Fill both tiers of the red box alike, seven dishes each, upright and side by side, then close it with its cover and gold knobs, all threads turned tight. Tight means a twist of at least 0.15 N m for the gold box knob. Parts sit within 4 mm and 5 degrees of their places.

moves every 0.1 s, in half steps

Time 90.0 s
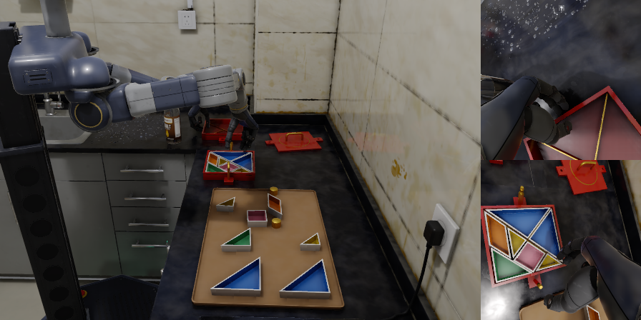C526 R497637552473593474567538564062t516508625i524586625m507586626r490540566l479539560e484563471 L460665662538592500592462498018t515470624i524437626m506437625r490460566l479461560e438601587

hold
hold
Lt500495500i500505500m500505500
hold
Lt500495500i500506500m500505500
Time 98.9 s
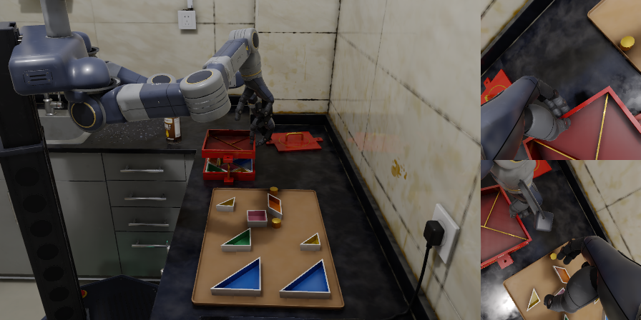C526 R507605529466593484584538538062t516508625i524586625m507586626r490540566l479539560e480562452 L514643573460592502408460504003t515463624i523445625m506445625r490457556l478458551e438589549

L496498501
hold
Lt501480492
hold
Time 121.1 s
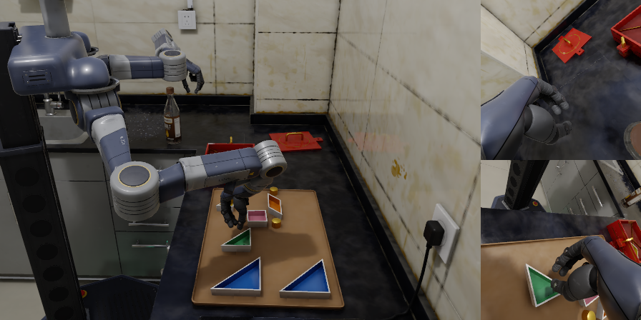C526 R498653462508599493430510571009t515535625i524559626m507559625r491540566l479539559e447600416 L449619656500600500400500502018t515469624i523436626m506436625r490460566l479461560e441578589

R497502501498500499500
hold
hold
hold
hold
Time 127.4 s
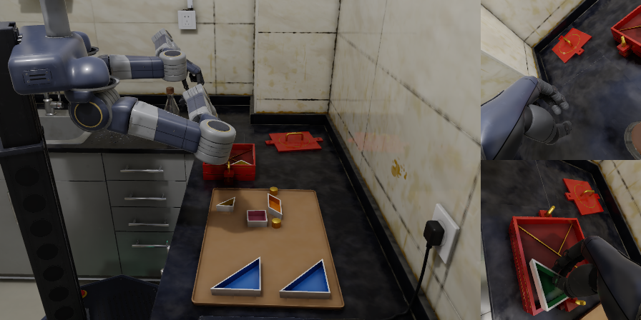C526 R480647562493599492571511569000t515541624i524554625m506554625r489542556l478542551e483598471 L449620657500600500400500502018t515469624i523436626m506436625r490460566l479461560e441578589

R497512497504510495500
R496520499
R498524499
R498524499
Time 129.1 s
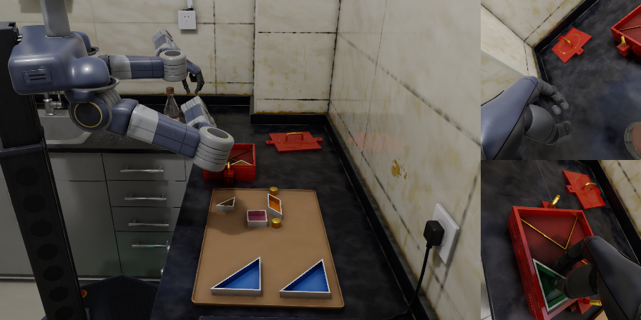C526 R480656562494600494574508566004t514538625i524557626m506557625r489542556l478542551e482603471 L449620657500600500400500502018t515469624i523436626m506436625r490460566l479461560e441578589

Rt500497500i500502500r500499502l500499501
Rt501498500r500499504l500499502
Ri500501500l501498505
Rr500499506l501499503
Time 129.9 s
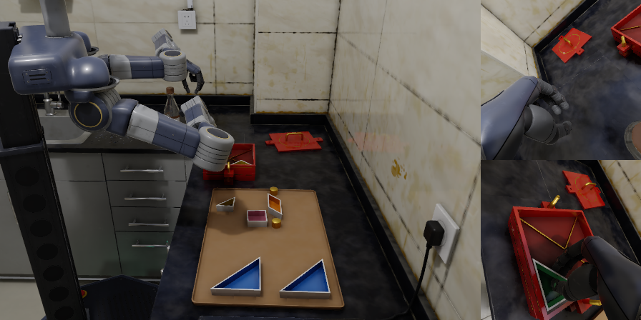C526 R480656562494600494574508566009t515535625i524559626m506559625r490540565l478539558e482602471 L449620657500600500400500502018t515469624i523436626m506436625r490460566l479461560e441578590

R508452488500506500500 L481500538
R525440470500514500500 L470500557e482494559
R543446449500522500500 L466498569e476492572
R560466430500526500500 L465498571
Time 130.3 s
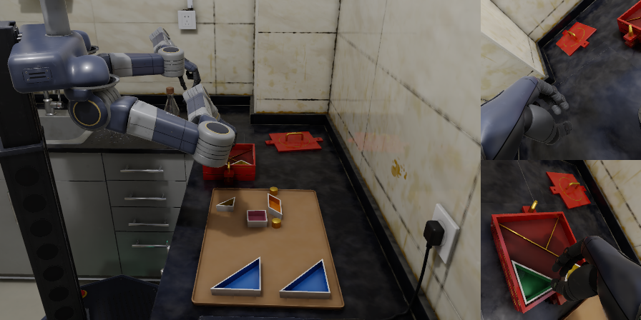C526 R485644556494600495581508559009t515535625i524559626m506559625r490540566l478539560e482597466 L444620669500600500400500502018t515469624i523436626m506436625r490460566l479461560e437577602

R571484416499528502500e488492430 L469498561
R575492411499528502500e483490431 L477496543
R572498413499528502500e480496436 L487498525
R572500413499528502500e476498439 L495498509
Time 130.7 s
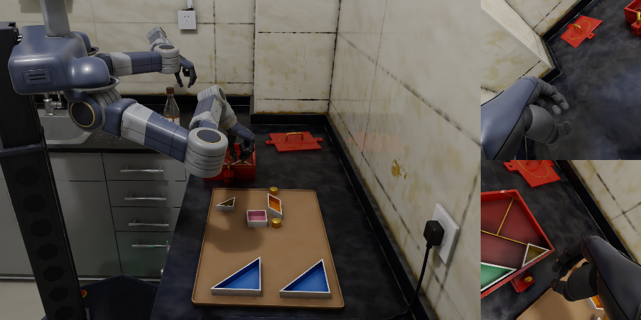C526 R501642538491600496591509540009t515535625i524559626m506559625r490540566l478539560e478596450 L439620679500600500400500503018t515469624i523436626m506436625r490460566l479461560e432577612

R574500413498528499500e477498450
R573498415498528499500e479498457
R573502415500530500500e479502463
R573506415500530500500e481498468
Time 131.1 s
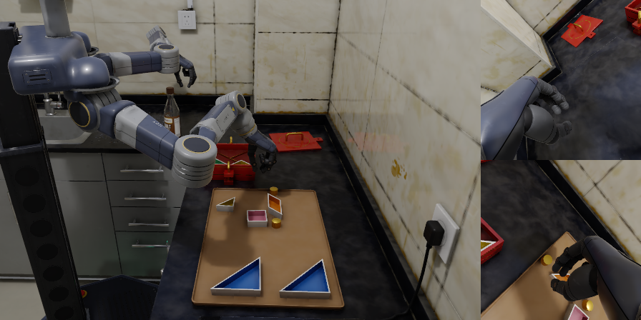C526 R517643519490599498598510519009t515535625i524559626m506559625r490540566l478539560e473596439 L439620680500600500400500502018t515469624i523436626m506436625r490460566l479461560e432577612

R568518419499528502500
R558534429499526502500
R543544449500522500500
R523546470501516498500
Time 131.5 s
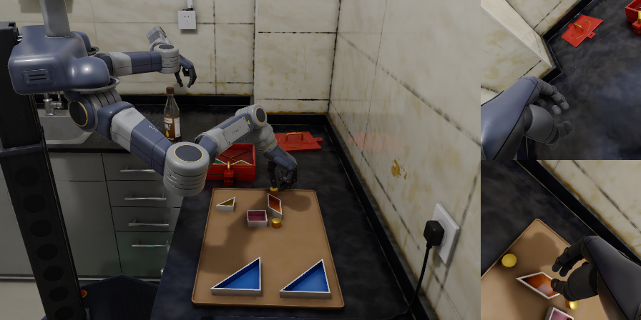C526 R530649504488599500599512500009t515535625i524559626m506559625r490540566l478539560e470599435 L439620680500600500400500502018t515469624i523436626m506436625r490460566l479461560e432577612

R506532489501510498500e499512504
R499512497
hold
hold
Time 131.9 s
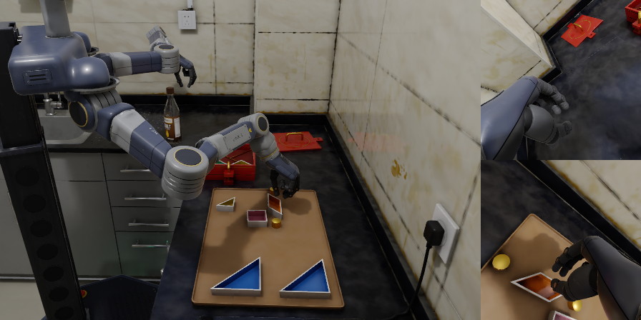C526 R531654503489599500599511496009t515535625i524559626m506559625r490540566l478539560e469600435 L439620680500600500400500502018t515469624i523436626m506436625r490460566l479461560e432577612

hold
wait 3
R498516499 L499498497
R498534499
R498540499
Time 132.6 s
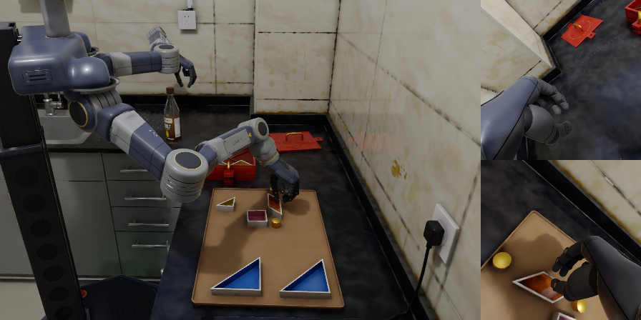C526 R531659503489599500599511496009t515535625i524559626m506559625r490540566l478539560e468602436 L439620679500600500400500502018t515469624i523436626m506436625r490460566l479461560e432577612

R498534499
R498526499
R498518499
hold
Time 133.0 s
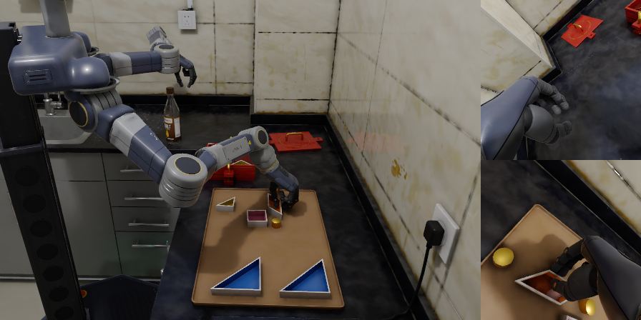C526 R531664503489599500599511496009t515535625i524559626m506559625r490540566l478539560e468606436 L439620679500600500400500502018t515469624i523436626m506436625r490460566l479461560e432577612

hold
hold
Rt500506500i500494500m500495500
hold
Rt500506500i500494500m500495500
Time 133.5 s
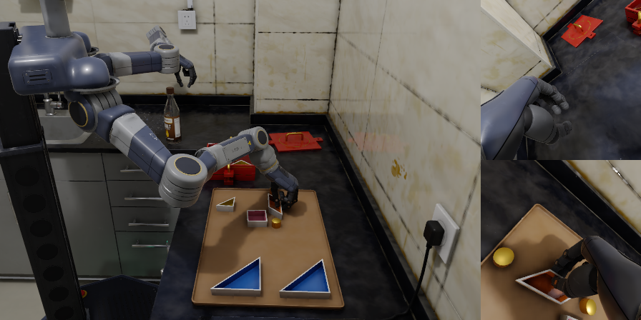C526 R531664503489599500599511496001t515539625i524555626m506555626r490540566l478539560e467606437 L439620679500600500400500502018t515469624i523436626m506436625r490460566l479461560e432577612

Rm500497500
Rt501507497i499496498m500497498r500500499l501500499
Rt501513495i498494497m499495497r500500497l501500497
R498488499t502517493i498492496m499493496
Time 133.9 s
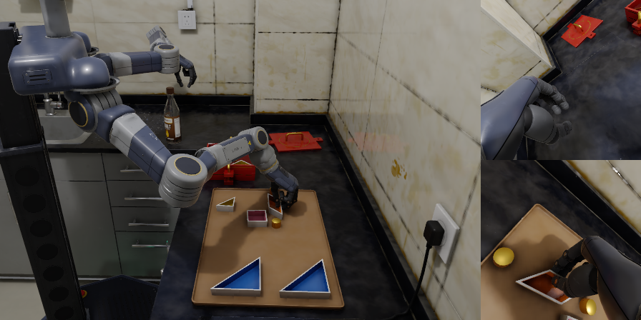C526 R531664503489599500599511496000t515540624i524554625m506554625r490540564l479539558e467606436 L439620679500600500400500502018t515469624i523436626m506436625r490460566l479461560e432577612

R498468499r500500497l501500497e509478499
R497444509r500500497l501501498
R497422528l501501498
R495422559r500500497l500500498
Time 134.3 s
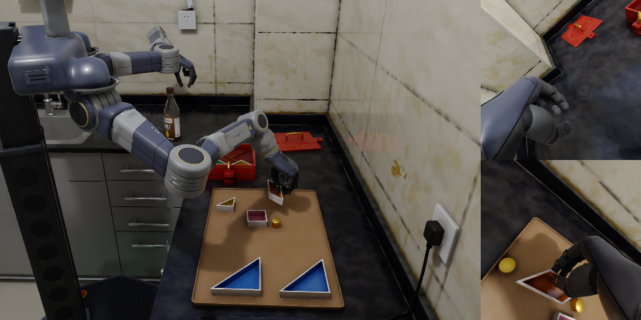C526 R531651507489599501599511496000t515541624i524553625m506554625r490540561l479540555e470600437 L439620679500600500400500502018t515469624i523436626m506436625r490460566l479461560e432577612

R491444590e549468567
R486468609r500501497l500500498e549478586
R482484616500498500500e542486594
R471492615e533490596
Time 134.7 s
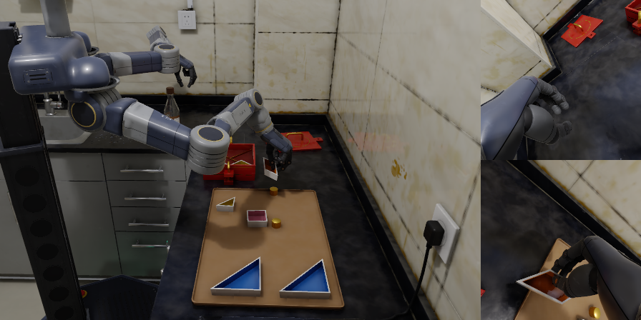C526 R528645531489599500599511497000t515541624i524553625m506554625r490541558l479540553e480595454 L439620680500600500400500502018t515469624i523436626m506436625r490460566l479461560e432577612

R463496610r500501498l500501499e525494599
R451498606e517498594
R439500600e509500592
R427498591500498500500r500501499l500501499e503500585
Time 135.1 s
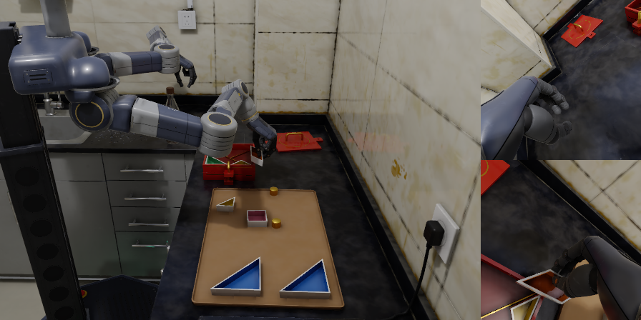C526 R517645554489599500599511497000t515541624i524553625m506554625r490542557l478541552e484594474 L439620680500600500400500502018t515469624i523436626m506436625r490460566l479461560e432577612

R417498584e498500582
R407498574e493504578
R402500566e488506572
R398502556e485506569
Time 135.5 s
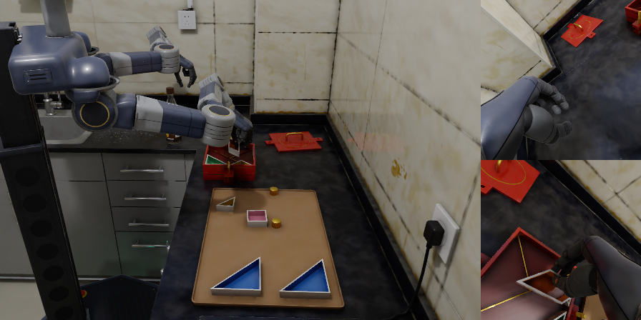C526 R496645571489599500599511497000t515541624i524553625m506554625r490542556l478542551e483595491 L439620680500600500400500502018t515469624i523436626m506436625r490460566l479461560e432577612

R401504549e483506564
R418506537
R440510526500498500500 L499498497
R466510514
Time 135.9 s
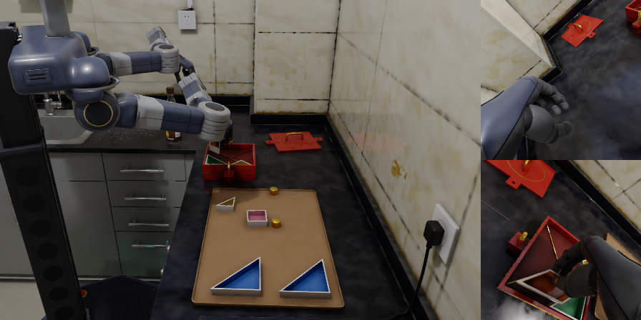C526 R481647579489599500599511498000t515541624i524553625m506554625r490542556l478542551e479597503 L439620680500600500400500502018t515469624i523436626m506436625r490460566l479461560e432577612

R487504502
hold
hold
R499498497
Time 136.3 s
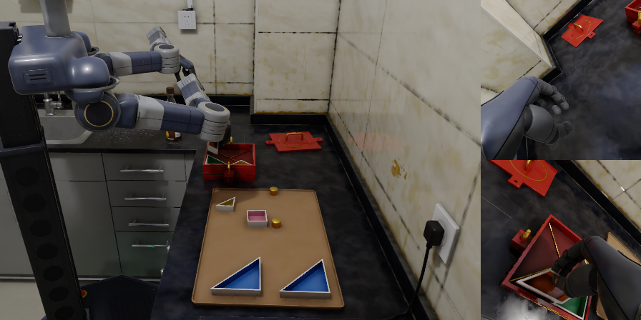C526 R480647579489599500599511498000t515541624i524553625m506554625r490542556l478542551e479597504 L439620680500600500400500502018t515469624i523436626m506436625r490460566l479461560e432577612

R499502497498502499500
R499508497497506497500
R497516497495506496500
R496522499
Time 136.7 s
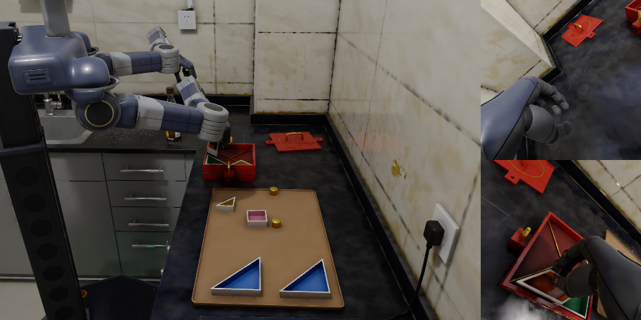C526 R480650579491600497599509495000t515541624i524553625m506554625r490542556l478542551e478598505 L439620680500600500400500502018t515469624i523436626m506436625r490460566l479461560e432577612

R499524497
R499524496
R499522496
R499516497
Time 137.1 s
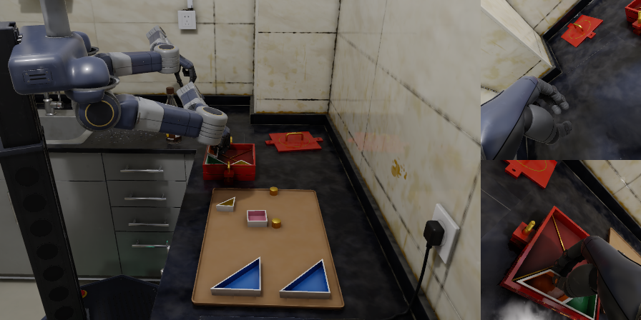C526 R480655579491600497599509495000t515541624i524553625m506554625r490542556l478542551e477601505 L439620680500600500400500502018t515469624i523436626m506436625r490460566l479461560e432577612

R499510497e500498500
R499506497
R501502498
hold
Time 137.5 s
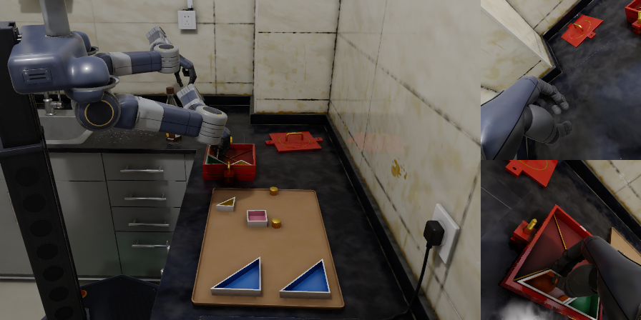C526 R480656579491600497599509495000t515541624i524553625m506554625r490542556l478542551e477601505 L439620680500600500400500502018t515469624i523436626m506436625r490460566l479461560e432577612

hold
Rt501512496i498494498m500494497r500501500
Rt500504499i499498499m500498499r500501500
Rt500499500i500501500m500501500r500499500
Rt500498500i501502500m500502500r500499500
